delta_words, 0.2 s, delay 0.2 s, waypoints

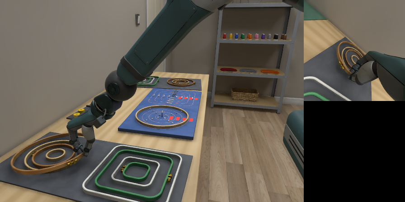R -194 350 557, -4 100 2, -93 -5 36, 0, tips 16 39 124, 21 54 125, 5 54 125. Base. Camera 400, 0 34 94, 100 0 0

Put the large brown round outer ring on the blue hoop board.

R right 3 up 76 near 3 tipaway 0 close 1t500512496i500491496m500493497 B499500500
